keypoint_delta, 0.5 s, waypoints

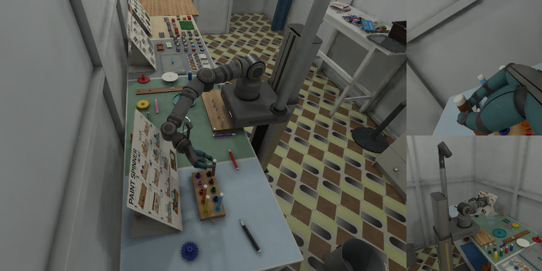R 70 682 476, 96 28 -7, -7 0 -100, 3, tips 13 29 105, 13 51 105, 5 37 54. Base. Camera 858, 4 74 67, 100 -5 0

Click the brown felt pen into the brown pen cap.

R501517502498507494499506503t500505499i500495499m500500501 B500500500
